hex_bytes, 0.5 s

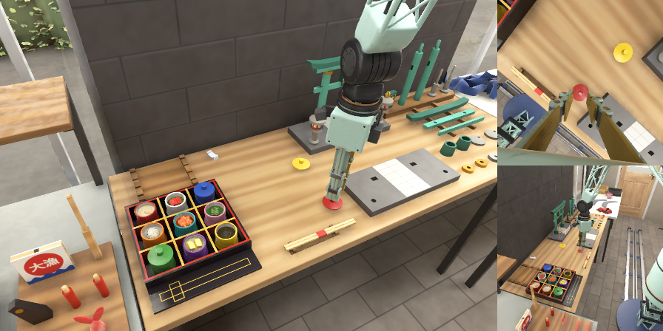R 233 602 609, 0 100 0, 49 0 87, 36. Base. Camera 1468, 1 66 75, 100 -1 0

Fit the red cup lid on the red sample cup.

8037FC8F3800800800CB2800800800
